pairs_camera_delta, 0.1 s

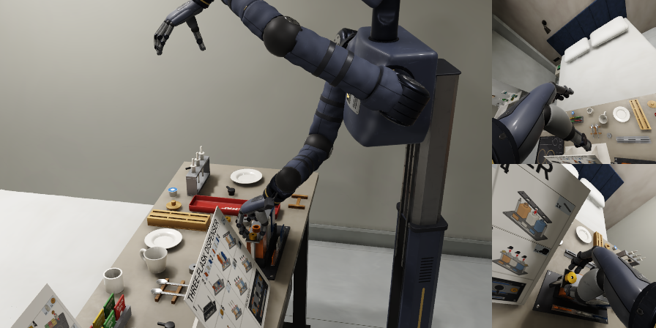R 20 208 1917, 2 90 45, -92 -16 35, 30, tips 14 23 124, 24 69 125, 5 69 125, -10 40 61, -22 41 55. L -180 -321 1787, 2 89 45, 99 -7 11, 96, tips 15 12 123, 21 -106 124, 4 -106 125, -13 -107 122, -28 -104 102. Base. Camera 1183, -2 -89 -45

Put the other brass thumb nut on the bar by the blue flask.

R: position x=+0 y=-2 z=-1 grip=-1 thumb thumb_x=+1 thumb_y=+0 thumb_z=+0 index index_x=+0 index_y=+0 index_z=+0 middle middle_x=+0 middle_y=+0 middle_z=+1 ring ring_x=+0 ring_y=+0 ring_z=+2 little little_x=+1 little_y=-1 little_z=+3 | L: position x=+0 y=+0 z=+0 | base forward=+0 left=+0 turn_left=+0.0
